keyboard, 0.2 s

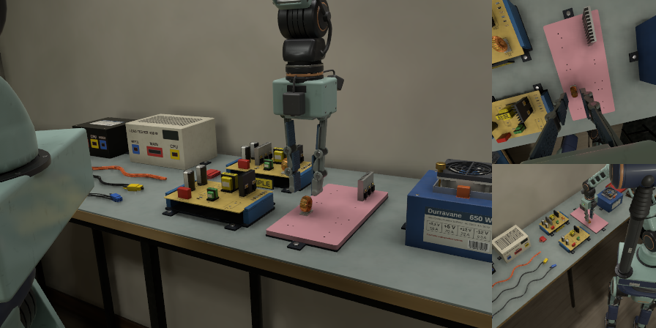R 93 276 804, -1 100 0, 84 0 -54, 30. Base. Camera 350, -2 28 96, 100 5 0

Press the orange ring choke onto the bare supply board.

> f1
